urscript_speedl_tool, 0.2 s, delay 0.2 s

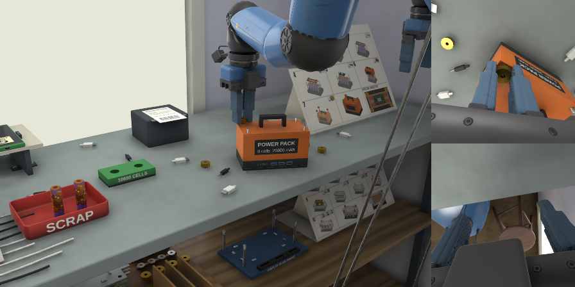R 542 229 1190, 0 100 0, 80 0 60, 94. L 63 312 989, 0 100 0, 87 0 49, 19. Base. Camera 417, 0 36 93, 100 0 0

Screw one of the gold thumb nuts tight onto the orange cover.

speedl(in_tool([0.000, 0.000, 0.000, 0.00, 0.00, 0.00]), a=5) # right
rq_move(0) # right
speedl(in_tool([0.000, 0.000, 0.000, 0.00, 0.00, 0.00]), a=5) # left
rq_move(161) # left
set_base([0.000, 0.000, 0.00])
